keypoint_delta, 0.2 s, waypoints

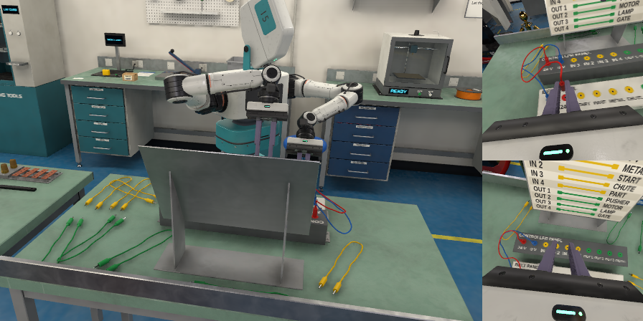R 83 464 1137, -7 86 -50, -99 1 17, 30. L 227 598 1233, -14 61 -78, -99 -1 17, 12. Base. Camera 725, 1 39 92, 100 -3 0

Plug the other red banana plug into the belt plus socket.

R487497496497500499497500500 L497528500512500498488500502 B500500500
